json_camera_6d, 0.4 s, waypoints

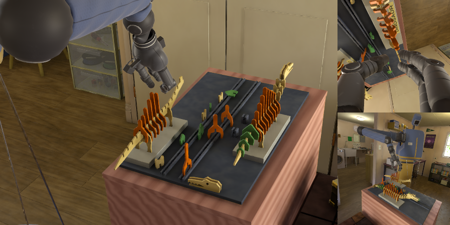R -28 -83 1484, 17 54 82, -66 -56 50, 20, tips 0 -22 177, 15 20 179, -15 21 178. Base. Camera 927, -5 -85 -53
{"arm": {"position": [-0.028, -0.083, 1.484], "rotation": [-0.730, 0.631, -0.263, -0.662, -0.557, 0.501], "gripper": 0.020, "thumb": [0.000, -0.022, 0.177], "index": [0.015, 0.020, 0.179], "middle": [-0.015, 0.021, 0.178]}, "base": [0.000, 0.000, 0.000]}

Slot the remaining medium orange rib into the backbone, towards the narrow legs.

{"arm": {"position": [-0.007, -0.068, 1.439], "rotation": [-0.428, 0.739, -0.521, -0.904, -0.364, 0.226], "gripper": 0.020, "thumb": [0.000, -0.022, 0.177], "index": [0.015, 0.020, 0.179], "middle": [-0.015, 0.021, 0.178]}, "base": [0.000, 0.000, 0.000]}
